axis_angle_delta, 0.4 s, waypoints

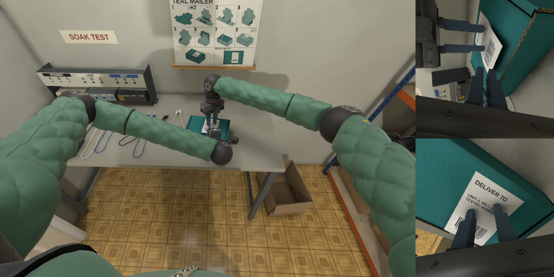R 819 120 90, -16 0 -99, 69 -71 -11, 28. L 724 118 112, 83 37 -41, -44 1 -90, 7. Base. Head 10 48. Camera 142 15 737, 65 12 -75, 18 -98 0

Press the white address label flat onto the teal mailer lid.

right position: -2.0 0.3 0.8; rotation: 0.10 0.99 0.07 0.6; gripper: 2.8
left position: -0.9 9.0 3.8; rotation: -0.01 1.00 -0.01 10.0; gripper: 4.7
base: 0.0 0.0 -0.1
